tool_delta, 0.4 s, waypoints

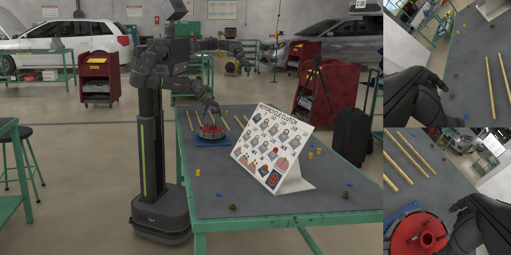R 111 515 1779, 1 100 1, 97 -1 25, 60, tips 13 -10 103, 13 88 104, 5 37 62, -8 34 55, -18 32 49. L 354 366 2267, 0 100 0, -65 0 76, 34, tips 13 -8 105, 13 -71 105, 5 -37 62, -8 -34 56, -18 -33 50. Base. Camera 1504, 0 31 95, 100 0 0

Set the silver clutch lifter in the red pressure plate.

R492468496500500527472t500519502i499479502m500499501r500500500l500500500 L500500500500500500500t500500500m500500500r500499500l500500500 B500500500
